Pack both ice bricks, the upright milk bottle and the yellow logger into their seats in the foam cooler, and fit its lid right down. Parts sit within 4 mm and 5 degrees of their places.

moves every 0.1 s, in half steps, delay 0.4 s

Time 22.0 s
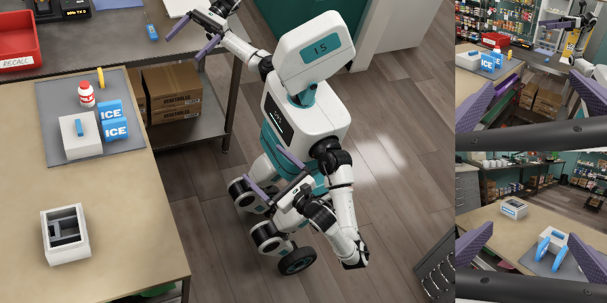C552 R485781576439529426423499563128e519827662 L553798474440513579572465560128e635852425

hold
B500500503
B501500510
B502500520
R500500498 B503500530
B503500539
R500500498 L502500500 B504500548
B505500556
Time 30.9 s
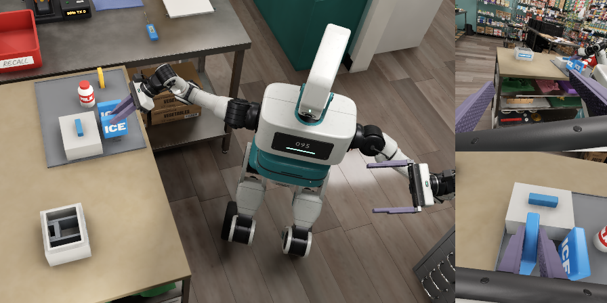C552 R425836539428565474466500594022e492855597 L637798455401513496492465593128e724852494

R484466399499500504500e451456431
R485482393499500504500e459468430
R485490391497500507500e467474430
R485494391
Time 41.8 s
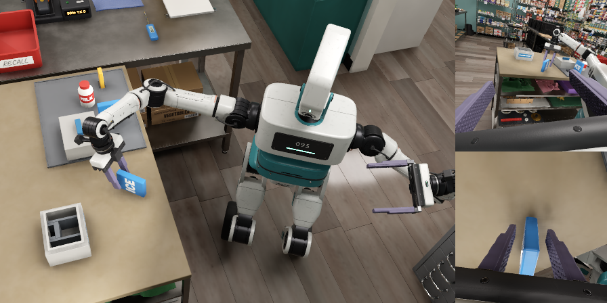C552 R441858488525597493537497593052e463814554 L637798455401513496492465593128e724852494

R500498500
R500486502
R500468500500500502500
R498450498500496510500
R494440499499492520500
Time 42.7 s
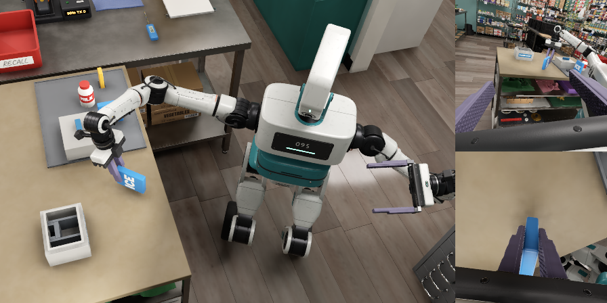C552 R441851488519598494536499593022e464810554 L637798455401513496492465593128e724852494

R482444478499488535500
R482450475499488535500
R479456469499490535500
R478458465499490535500
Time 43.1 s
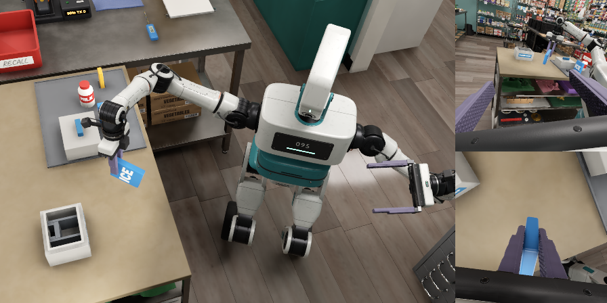C552 R438837486495600495527507596022e467796555 L637798455401513496492465593128e724852494

R478464461499488535500
R477468457499488535500
R474474451499488535500
R474476447499488535500
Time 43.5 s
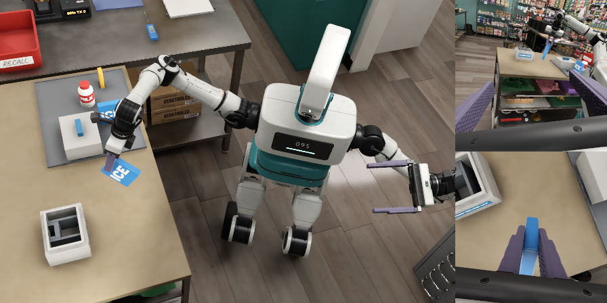C552 R434828481472596494518512598022e472786554 L637798455401513496492465593128e724852494

R473482444499488535500
R472488440499488535500e507490465
R471490434499488535500e502498459
R469490430499488535500e505496455
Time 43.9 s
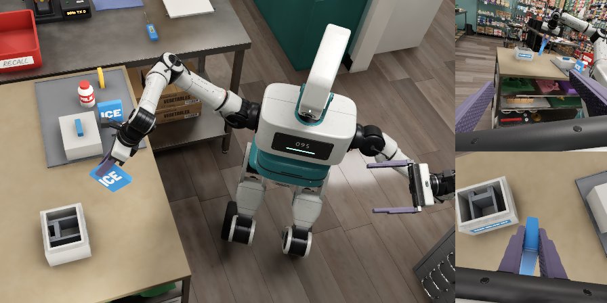C552 R428820470446584490504515599022e475780550 L637798455401513496492465593128e724852494

R468490428500490536500e510492450
R470490426500488536500
R467492416499488535500
R463492409499488533500e511514425
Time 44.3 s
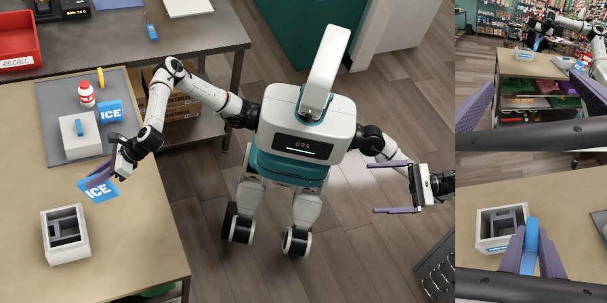C552 R422818456427567485492514599022e477777542 L637798455401513496492465593128e724852494

R466494412499488535500e503528431
R470496428500488536500e501528443
R478498449499488535500e496528462
R487500466499490533500e488530478
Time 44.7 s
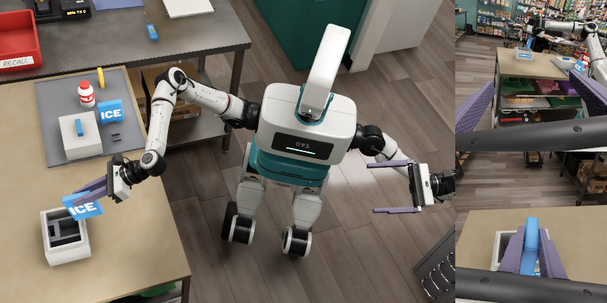C552 R416816441415548479482510598022e480776530 L637798455401513496492465593128e724852494

R493502483500492524500
R497502492501494516500
R498500500499498508500
hold
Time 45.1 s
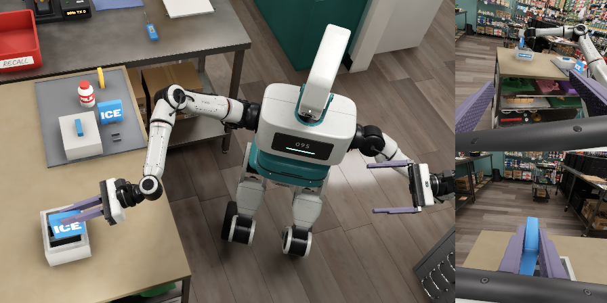C552 R409816424407523471471503596022e481782517 L637798455401513496492465593128e724852494

hold
R500498500
R500500500
R500506500
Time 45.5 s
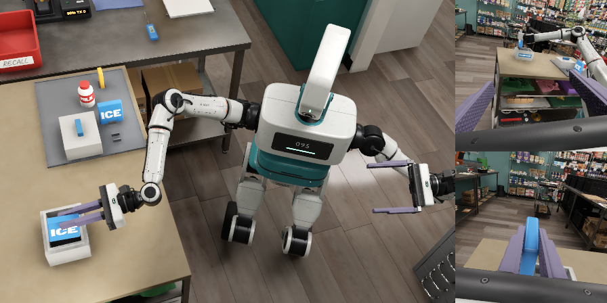C552 R409817422406513468468500595022e479785515 L637798455401513496492465593128e724852494

R498514500500500502500
R498518500
R500518498
R504514497
R507512495
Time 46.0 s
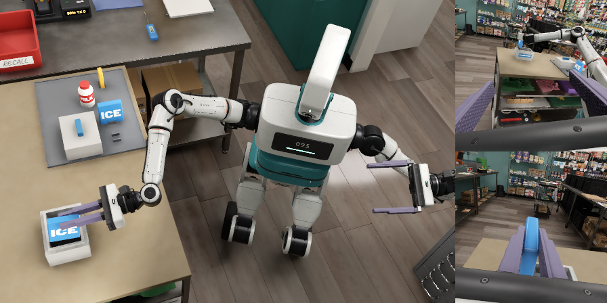C552 R408818422406513468468500595022e479785515 L637798455401513496492465593128e724852494

R505514495502500498500
R497518496501500496500
R490528498502498488500
R486538498505500483500
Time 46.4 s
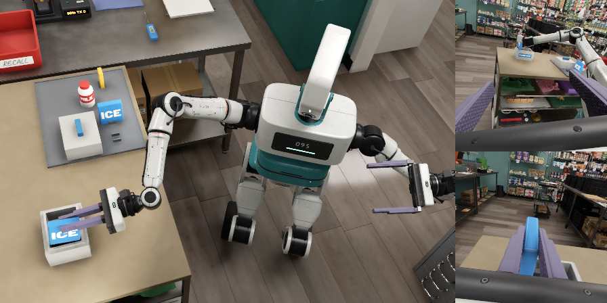C552 R409821422406512468468500595022e479786514 L637798455401513496492465593128e724852494

R488546498506500485500
R491552497504500489500
R494550501
R498538502
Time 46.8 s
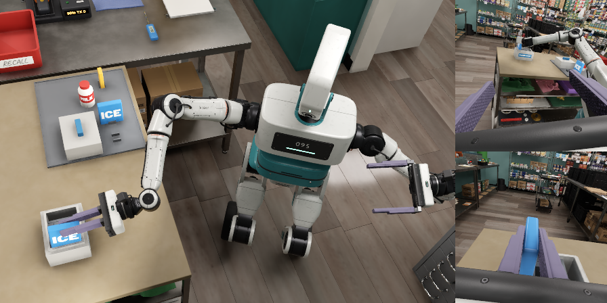C552 R407827421407519468467500595022e479788513 L637798455401513496492465593128e724852494

R500522502
R500512500
hold
hold
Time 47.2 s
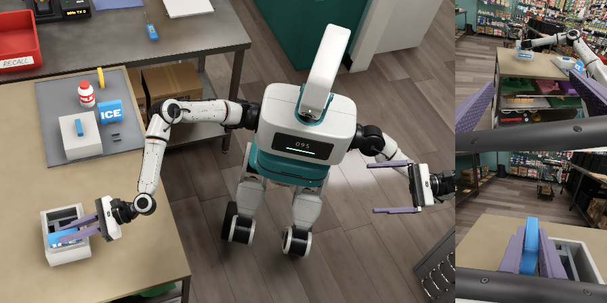C552 R406838421409526469467500595022e478791511 L637798455401513496492465593128e724852494

hold
hold
hold
R502496502
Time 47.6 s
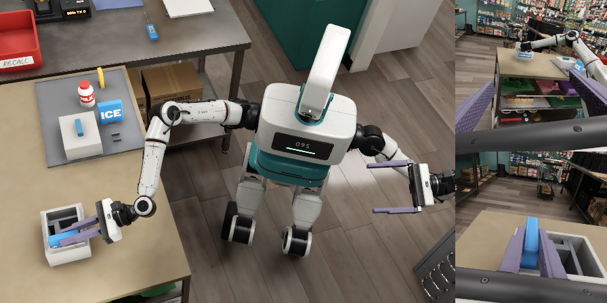C552 R406840421409526469468500595022e478792510 L637798455401513496492465593128e724852494

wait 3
R500500500500500500532
hold
hold
R500498500
hold
hold
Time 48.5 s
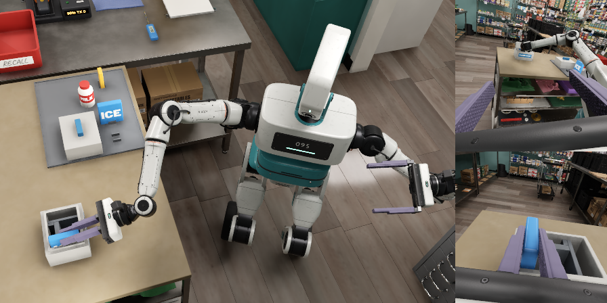C552 R406840421409526469467500595022e478792510 L637798455401513496492465593128e724852494

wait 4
R500502500
hold
hold
hold
R500484500
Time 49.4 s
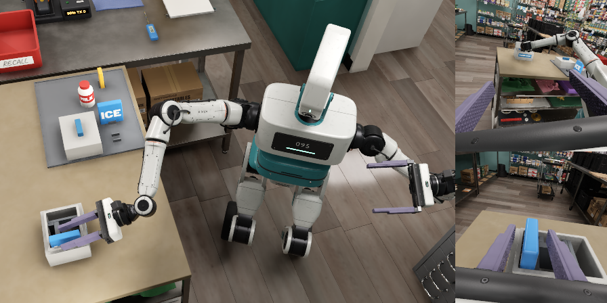C552 R406840421409526469467500595054e478792510 L637798455401513496492465593128e724852494

R501468504
R504452526501500494500
R506446554504500487500
R509456582504500487500
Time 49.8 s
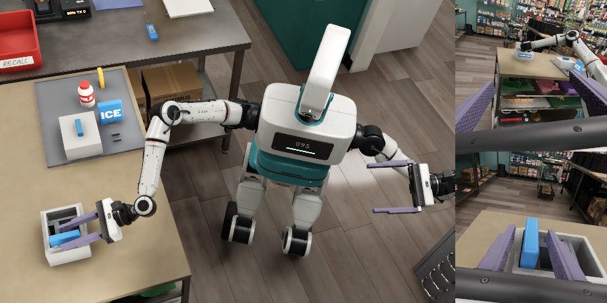C552 R406840421409526469467500595054e478792510 L637798455401513496492465593128e724852494

R512476601504500489500
R513492609505500491500
R515498609503502491500
R512504591503502493500e471562596
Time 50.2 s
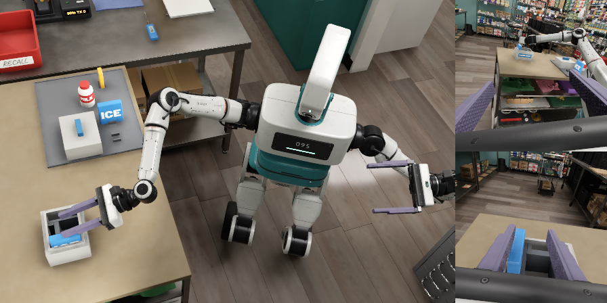C552 R407829429410532469467500594054e476787519 L637798455401513496492465593128e724852494

R510506573503502495500
R508506566503502495500e489550558
R510502565503502495500e506510564
R511502573503502493500e527464567
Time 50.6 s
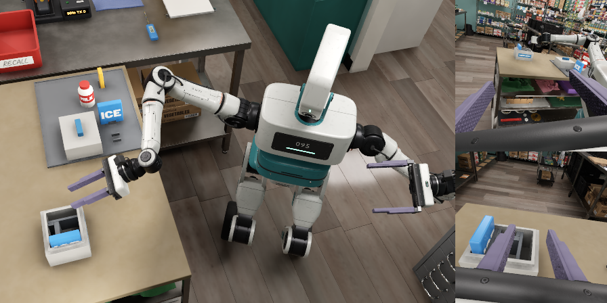C552 R410827452413538469467501594054e469790544 L637798455401513496492465593128e724852494

R509502582503502493500e540446575
R511504593505502491500e548456584
R513504605504502489500e557466594
R515504611504502489500
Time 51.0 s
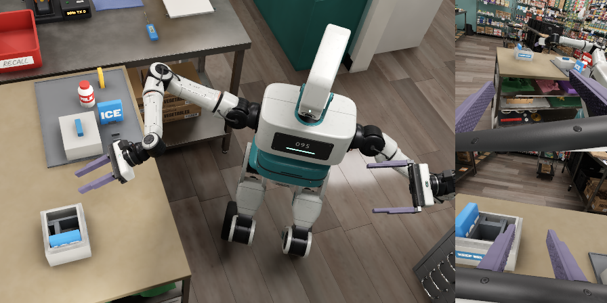C552 R413828465415542469466500594054e467800560 L637798455401513496492465593128e724852494

R516504613504500489500
R516504613504500489500e573506594
R515504611504502489500e564542595
R515506609504502489500e554572587
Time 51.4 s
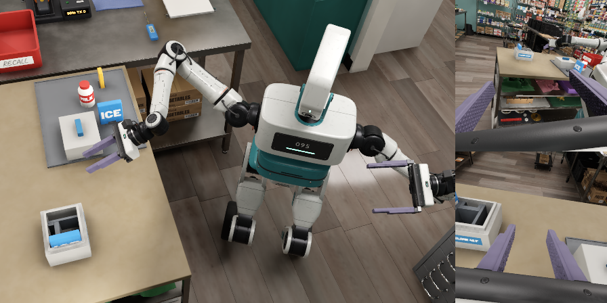C552 R415828483417547470466500594054e477791578 L637798455401513496492465593128e724852494

R515504611504500489500e555588576
R515502611504500489500e553596565
R515502611505502491500e544606548
R515502611507502491500e522634527 Le500498500
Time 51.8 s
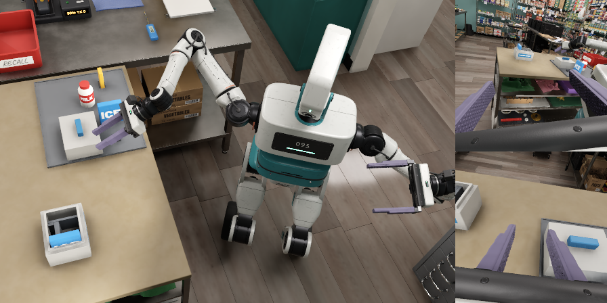C552 R419829511421554472466500594054e493792599 L637798455401513496492465593128e724852494

R514502613506500489500e503650504
R513504611504500489500e493632483
R515502607504502489500e490598475
R514500587505502491500e493560481
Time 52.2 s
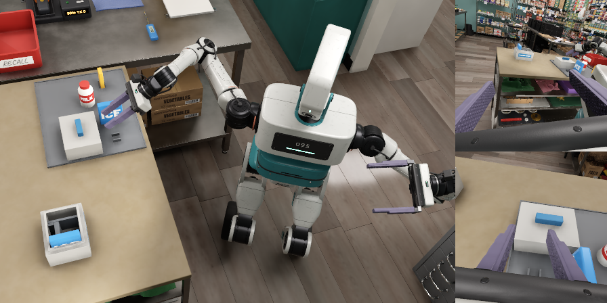C552 R422830532424559472466501594054e505814614 L637798455401513496492465593128e724852494

R508500562e496530488
R504500536504502497500e495512493
hold
hold
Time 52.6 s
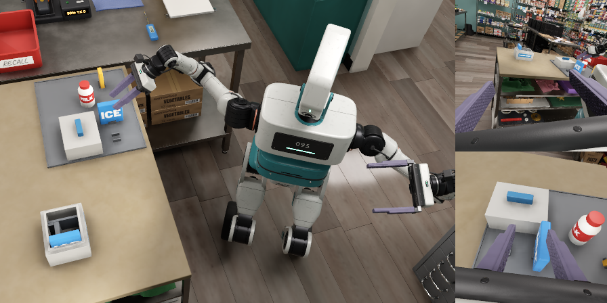C552 R426831555429565473465501594054e506843613 L637798455401513496492465593128e724852494

hold
hold
hold
R494506499
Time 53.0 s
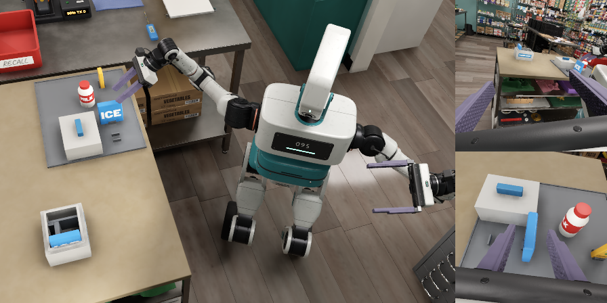C552 R427831564431567474466500594054e505847611 L637798455401513496492465593128e724852494

R488516498
R477530494e496520490
R470540491e494530485
R472542490e493530483
R476536492e496524485
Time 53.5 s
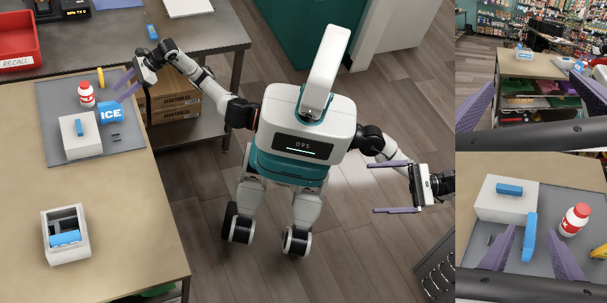C552 R426832564430567475466500594054e505847611 L637798455401513496492465593128e724852494

R481526495e496518488
R487518496e499512492
R493510497
hold
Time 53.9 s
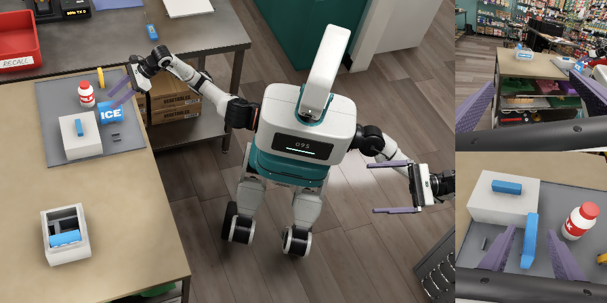C552 R421839562431567475466500594054e504853608 L637798455401513496492465593128e724852494

hold
hold
R500500502500500500460
R500500502500500500460
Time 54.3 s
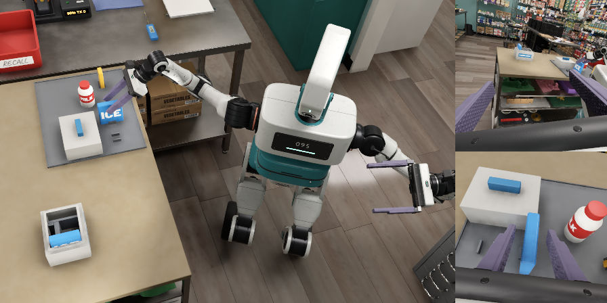C552 R418844561430567475466500594054e504856606 L637798455401513496492465593128e724852494

R500500500500500500460
R500500500500500500460
R500500500500500500478
hold
R500492500
